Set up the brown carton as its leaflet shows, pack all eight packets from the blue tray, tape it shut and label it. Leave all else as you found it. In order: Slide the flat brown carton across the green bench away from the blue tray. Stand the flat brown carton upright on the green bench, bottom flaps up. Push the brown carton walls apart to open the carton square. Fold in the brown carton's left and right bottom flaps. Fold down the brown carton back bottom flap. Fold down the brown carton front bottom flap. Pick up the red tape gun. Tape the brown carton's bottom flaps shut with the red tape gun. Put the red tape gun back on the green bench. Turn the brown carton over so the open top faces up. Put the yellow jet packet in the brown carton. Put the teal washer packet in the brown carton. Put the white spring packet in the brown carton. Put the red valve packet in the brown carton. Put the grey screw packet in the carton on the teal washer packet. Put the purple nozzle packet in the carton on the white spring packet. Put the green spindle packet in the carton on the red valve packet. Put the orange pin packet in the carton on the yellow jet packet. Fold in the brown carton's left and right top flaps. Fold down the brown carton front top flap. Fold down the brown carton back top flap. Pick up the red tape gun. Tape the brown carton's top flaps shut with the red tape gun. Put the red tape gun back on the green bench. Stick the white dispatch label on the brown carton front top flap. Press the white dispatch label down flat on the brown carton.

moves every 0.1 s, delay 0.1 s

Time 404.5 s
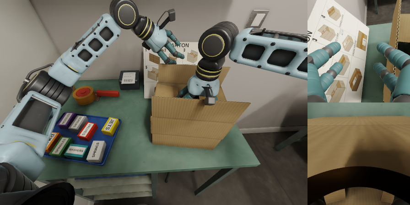C545 R533580324500600500400500510112t519434631i519566631m481566631r481434631e588525271 L518552368574561529513529405052t518534631i519466631m481465631r481531631e421558320 E518546

L499511472r500503500
L499515474r500505500
L499519476500501500500r500507500
Rt500499499 L500523480499501500500r500508501
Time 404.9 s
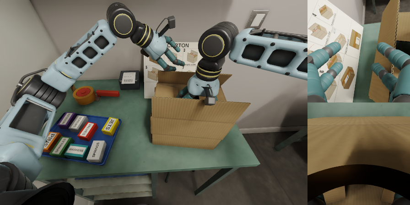C545 R533580325500600500400500510112t519433631i519566631m481567631r481434631e588525271 L517555359574561528513528405052t518534631i519466631m481465631r481531631e416560318 E518546

Rr500499500 L503527484492501501500
L506531489484500501500r500506501
Ri500501500r500499499 L510533495476500502500r500505500e512507504
Rt499499499i500501500 L512534500472500503500
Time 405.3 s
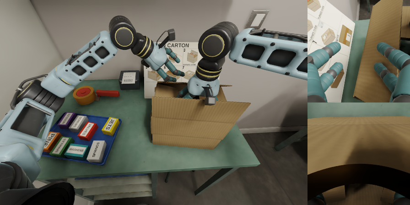C545 R533580325500600500400500510112t519433630i519566631m481567631r481434631e588525271 L518564355573565519512515402052t518534631i519466631m481466631r481532631e416564317 E518546

Ri500500499 L513533504472500503500
Rt499500500i500500499m500501500 L513531504474500503500r500508501
L511526503479500502500r500508501
L508521501485500502500
